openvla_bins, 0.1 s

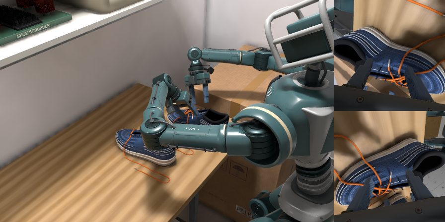R 148 -45 1453, 12 99 5, 71 -5 -70, 62. L 94 12 1384, 54 59 60, -79 11 60, 62. Base. Camera 919, -3 -82 -57

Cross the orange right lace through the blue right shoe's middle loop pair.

128 129 128 128 128 128 51 128 129 128 128 127 127 51 128 128 128
